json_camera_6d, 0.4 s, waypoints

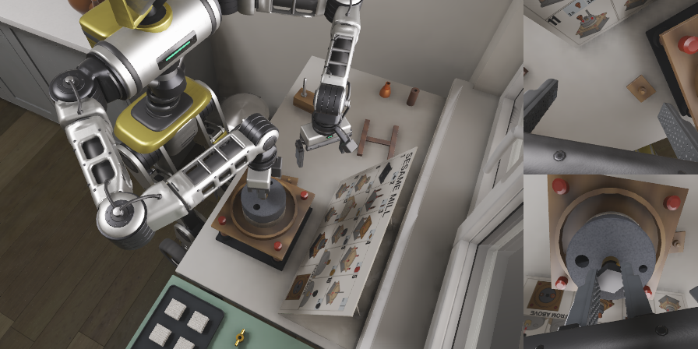R 2 32 963, 4 53 85, 11 -84 53, 23. L 155 -51 1068, 4 53 84, -94 31 -16, 110. Base. Camera 1033, -3 -53 -85
{"right": {"position": [0.002, 0.032, 0.963], "rotation": [-0.993, -0.075, 0.089, 0.110, -0.844, 0.526], "gripper": 0.023}, "left": {"position": [0.155, -0.051, 1.068], "rotation": [0.347, 0.785, -0.513, -0.937, 0.312, -0.157], "gripper": 0.110}, "base": [0.000, 0.000, 0.000]}

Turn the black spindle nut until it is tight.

{"right": {"position": [0.002, 0.034, 0.967], "rotation": [-0.547, -0.698, 0.463, 0.837, -0.479, 0.266], "gripper": 0.000}, "left": {"position": [0.156, -0.051, 1.068], "rotation": [0.347, 0.786, -0.512, -0.937, 0.312, -0.157], "gripper": 0.110}, "base": [0.000, 0.000, 0.000]}
